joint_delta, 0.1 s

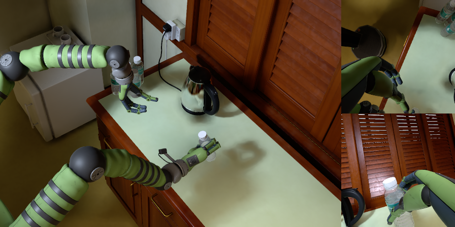R joints -22 63 -33 89 3 -51 49, 901 -153 939, 76 42 -50, 65 -52 55, 47, tips 16 14 148, 23 76 144, 6 76 144. L joints 12 60 69 66 -66 87 -168, 774 39 1090, 59 -48 -65, 57 -32 76, 47, tips 15 -10 146, 23 -71 144, 6 -71 143. Torso joints 451. Camera 161 -860 2317, 40 50 -76, 80 -60 3

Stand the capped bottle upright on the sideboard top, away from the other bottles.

R522493509464582594505485t502519500i498481495m500490497 L500500500499500501499501t500500500i500500500m500500500
